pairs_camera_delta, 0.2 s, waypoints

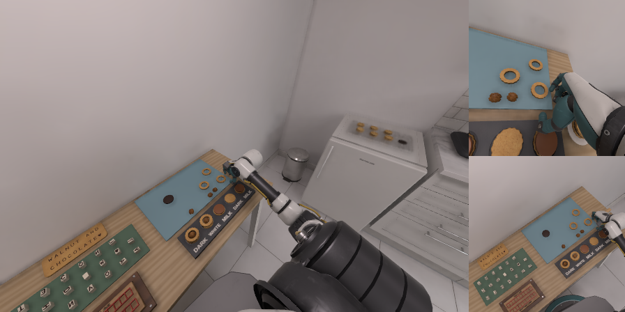R -34 115 810, -23 81 54, -47 -57 67, 34, tips 15 13 110, 15 81 111, 6 43 73, -10 40 65, -22 40 56. Base. Camera 661, 1 -76 -65

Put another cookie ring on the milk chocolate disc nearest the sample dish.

position x=-29 y=-10 z=+19 rotation rx=+0.2 ry=-1.1 rz=-1.4 grip=+1 thumb thumb_x=+0 thumb_y=+0 thumb_z=+0 index index_x=+0 index_y=+0 index_z=+0 middle middle_x=+0 middle_y=+0 middle_z=+1 ring ring_x=+0 ring_y=+0 ring_z=+1 little little_x=+0 little_y=+0 little_z=+1 | base forward=+0 left=+1 turn_left=+0.0
